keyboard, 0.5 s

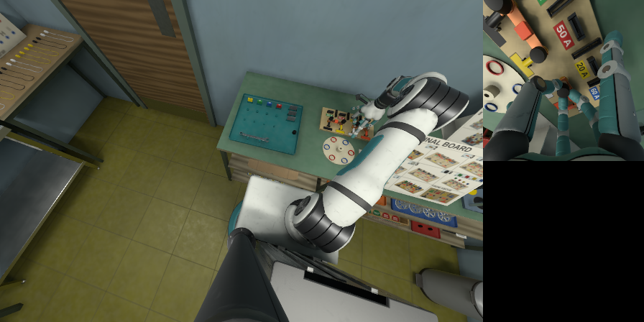R 648 757 519, 0 100 0, 98 0 -22, 17, tips 0 -17 147, 95 -31 143, 10 13 146, -10 13 146, -95 -31 143. Base. Camera 818, 0 93 36, 100 0 0

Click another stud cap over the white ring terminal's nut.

> f2 x15
